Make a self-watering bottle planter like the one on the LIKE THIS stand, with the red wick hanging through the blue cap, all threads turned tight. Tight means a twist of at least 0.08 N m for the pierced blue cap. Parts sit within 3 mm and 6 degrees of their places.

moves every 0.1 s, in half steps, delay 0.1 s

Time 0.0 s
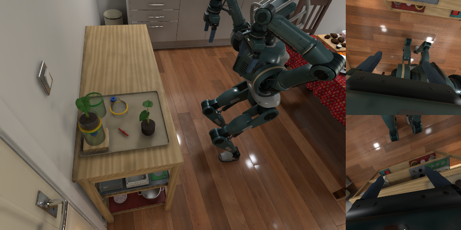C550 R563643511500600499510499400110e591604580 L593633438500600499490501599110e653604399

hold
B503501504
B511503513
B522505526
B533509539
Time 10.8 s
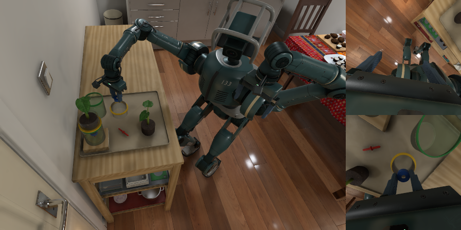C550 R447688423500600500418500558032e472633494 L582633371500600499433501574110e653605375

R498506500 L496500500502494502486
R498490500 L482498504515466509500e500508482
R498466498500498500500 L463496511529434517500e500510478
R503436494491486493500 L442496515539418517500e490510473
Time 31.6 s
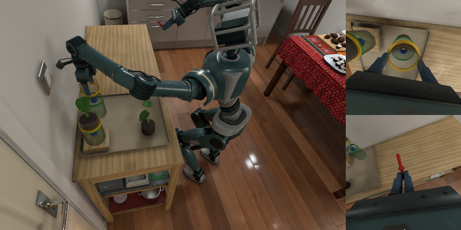C550 R500646527428569495493500600007e602619571 L419674423500600500490500600079e483635386

L500552502
L500530500
L502512500500500500514
L500504500
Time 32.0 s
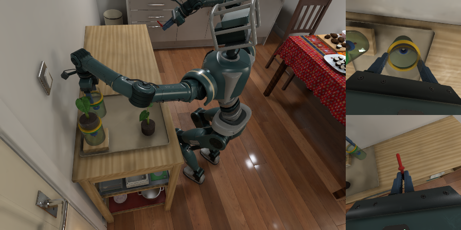C550 R500646527428569495493500600007e602619571 L419684423500600500490500600079e483639384

hold
L500500500
hold
hold
hold
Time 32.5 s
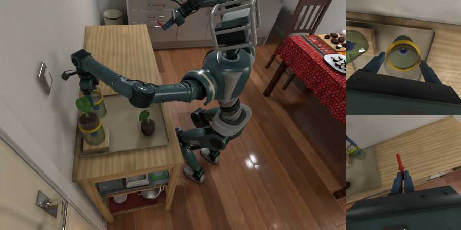C550 R500646527428569495493500600007e602619571 L419684423500600500490500599093e483639384

R485508483493484507500 L500476500
R469518463487468513500 L500448502
R450528447482460517500 L505420510
R438534434482460519500 L516406522500500500460
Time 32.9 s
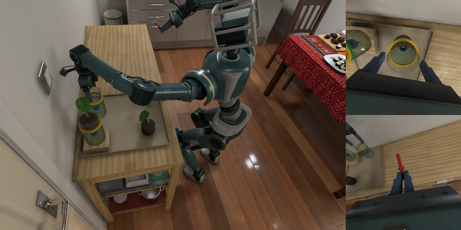C550 R494649521425562476474506596007e597626575 L419675424500600500490500599093e483634387

R434538428484462519500 L532410543500500500460
R434540428484462521500 L547428564500500500460
R436538430482464522500 L557452579500500500460
R436538430482464522500 L563470588500500498460
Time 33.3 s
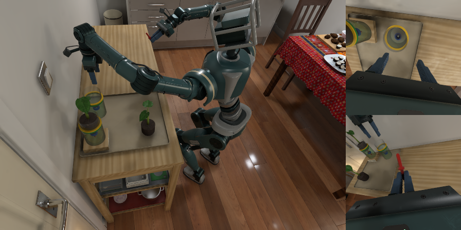C550 R480657506428547448447512584007e581642576 L428659436500600500490500600067e486625392

R436536430484464525500 L564478590500500498461e504476524
R436536430482466524500 L564480590
R438534428482468524500 L564480590
R442530427482468526500 L566480590
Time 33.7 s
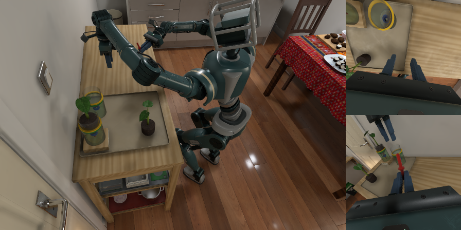C550 R466665491438527426426511566007e563668567 L442654456500600500490500600031e487619399

R452520433481468528500 L564480590
R463512441481470528500 L563480586
R476502452484476525500 L552484571
R487498465488482519500 L538488552502498500500
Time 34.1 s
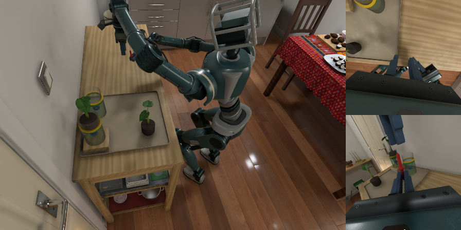C550 R458668478453504412412503548007e552687548 L455650474500600500490500600028e489612409

R494498481493490511500 L518494528
L505498508
hold
R500500500
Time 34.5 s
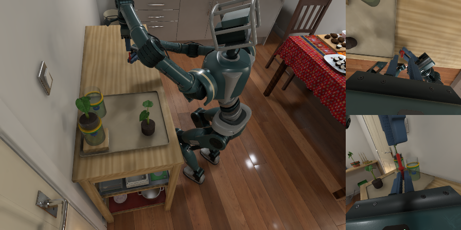C550 R457667476456499410410500544007e551689544 L458649477500600500490500599028e490611411

hold
hold
L500512498
L502526496502500502500
L503532494
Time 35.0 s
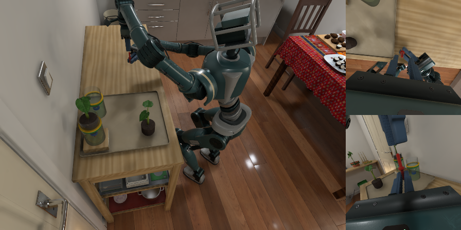C550 R457667476456499410410500544007e551688544 L458651477500600501490499599028e490612409

L500530496
L500520500
hold
hold
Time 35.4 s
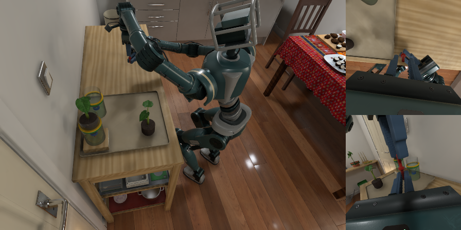C550 R457668476456499410410500544007e551688544 L458656476499600501490499599028e489613408

L500500500500500502472
hold
hold
hold
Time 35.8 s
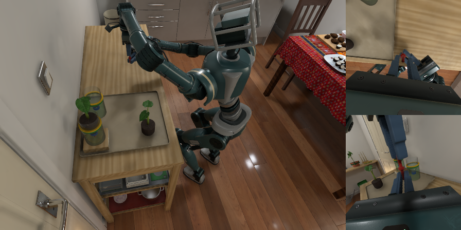C550 R457667476456499410410500544007e551688544 L458656476498600501489499599013e489613408

hold
L500498500
R500500498500500500519
hold
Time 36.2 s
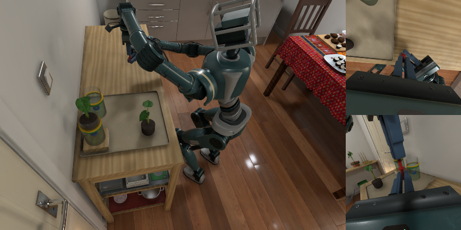C550 R457667476456499410410500544007e551688544 L458656476498600501490499599007e489613408

hold
hold
hold
hold
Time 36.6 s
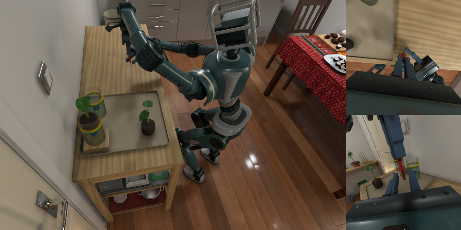C550 R457667475456499410410500544026e551688544 L458656476498600501490498599007e489613408

R502500504
R508498519502500500500
R521494534 L498502498
R541476532 L491502487
R559456519 L480500472
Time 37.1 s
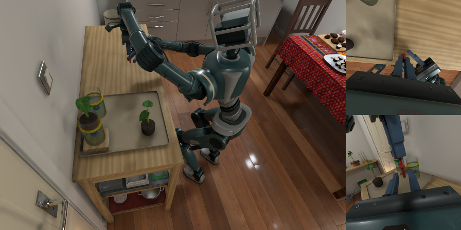C550 R460666480456500410410500544026e554689550 L458656476498600501490499599007e489613407

R563440494 L468500455500500498500
R557434473 L461502444
R543444466 L455504440
R530460475 L455502438
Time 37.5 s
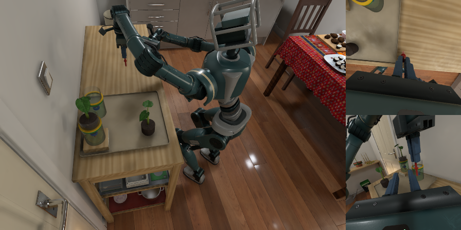C550 R473654478456500410410499544026e558683558 L450657466499600502490498599007e488617400

R515480487 L453502438498502500500
R504494496 L453502440e492524477
L455502440e492524479
L455502438
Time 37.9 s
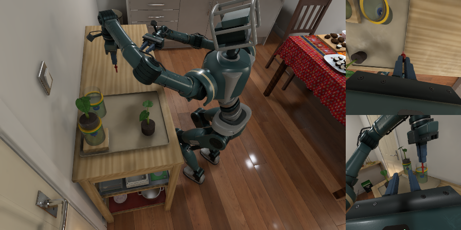C550 R476650475456500410410500544026e558682559 L441657453500600501490499600007e486622395

L455502438
L455502440
L455502440
L455504440498500500500
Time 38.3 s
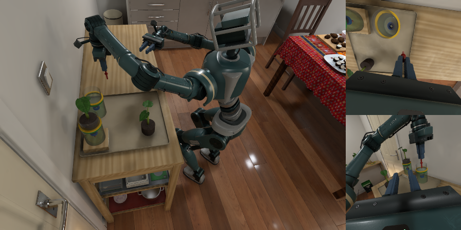C550 R476650475457500410410500543026e558682559 L431657439500600501490499600007e486625392

L455508440
L455516440
L462532448
L469544459
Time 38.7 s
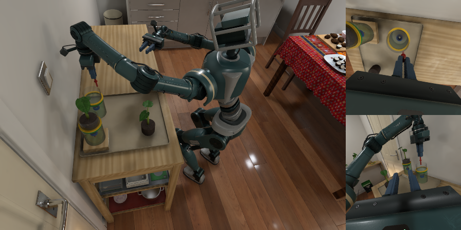C550 R476650475457500410410500543026e558682559 L422660426500600501490499600007e484628391

L482546476
L495540493
L500522500
hold
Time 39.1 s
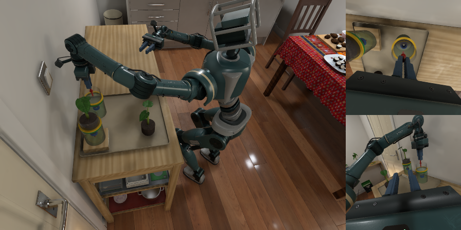C550 R476650475457500410410500543026e558682559 L418669422500600500490500600007e483632388

hold
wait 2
L500512502
L500528502498500502500
L498544502
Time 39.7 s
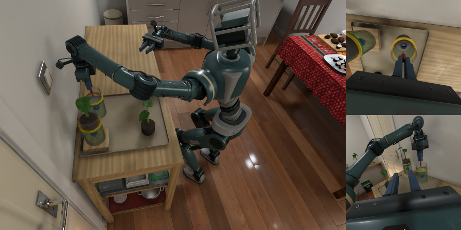C550 R476650475457500410410500543026e558682559 L418671422500600500490500600007e483633388

L498552504500500502500
L500558504
L500558502e495530484
L500548500e495528488
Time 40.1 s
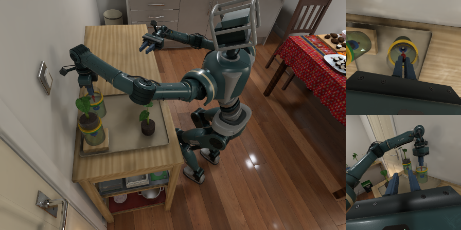C550 R476650475457500410410500543026e558682559 L418682423498600500490500599007e483638385

L500538500
L500534500
L500534500
L500530500
